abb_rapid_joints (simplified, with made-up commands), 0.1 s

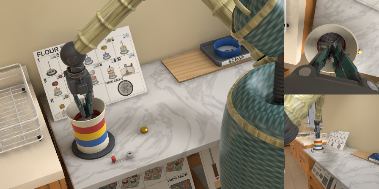R joints 134 6 29 94 -33 -51 73, 780 -27 182, 0 -1 -100, -55 -83 0, 17. Torso joints 628. Camera -258 927 1208, 51 -63 -58, -82 -56 -11
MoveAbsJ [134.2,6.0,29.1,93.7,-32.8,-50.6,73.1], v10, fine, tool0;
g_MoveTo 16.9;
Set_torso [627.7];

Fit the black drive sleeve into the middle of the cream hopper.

MoveAbsJ [134.2,6.0,29.1,93.8,-32.8,-50.5,73.1], v10, fine, tool0;
g_MoveTo 42.0;
